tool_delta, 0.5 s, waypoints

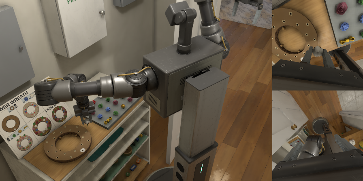R 524 545 1265, -10 99 -4, 61 3 -79, 110. L -314 1069 1085, 0 100 0, 94 0 33, 33. Base. Camera 2031, -2 62 79, 100 3 0

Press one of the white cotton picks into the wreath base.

R501500500 L397406522501500500490 B500500500
